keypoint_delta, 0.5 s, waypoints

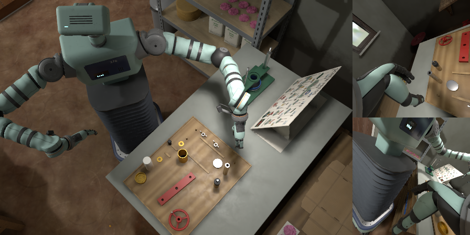R -503 1269 545, -8 96 26, 86 -7 51, 81, tips 13 -10 103, 18 89 104, 3 90 105. L 187 1200 489, 0 100 1, -13 -1 99, 42, tips 13 -12 105, 18 -67 105, 4 -67 105. Base. Camera 1447, -5 89 45, 100 6 0

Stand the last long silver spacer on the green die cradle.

R500500500 L466578423527501500473500495t500500500i500500500m500501500 B500500500
